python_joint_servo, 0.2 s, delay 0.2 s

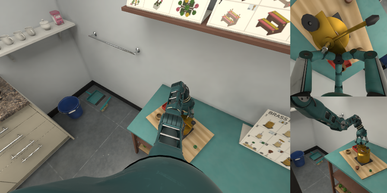R joints -2 45 42 -40 -90 -85, 603 -50 169, 0 0 -100, 2 100 0, 21, tips 0 -18 135, 16 9 135, -17 10 135. Torso joints 830. Base. Camera 101 27 918, 58 22 -78, 35 -93 0
arm.servo_j([-0.040, 0.785, 0.736, -0.699, -1.576, -1.492])
arm.gripper.move(0.021)
arm.move_thumb(0.000, -0.018, 0.135)
arm.move_index(0.016, 0.009, 0.135)
arm.move_middle(-0.017, 0.010, 0.135)
torso.move(0.830)
base.move(0.000, 0.000, 0.000)

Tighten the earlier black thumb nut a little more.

arm.servo_j([-0.040, 0.767, 0.775, -0.701, -1.565, -1.538])
arm.gripper.move(0.025)
arm.move_thumb(0.000, -0.021, 0.135)
arm.move_index(0.018, 0.010, 0.135)
arm.move_middle(-0.018, 0.010, 0.135)
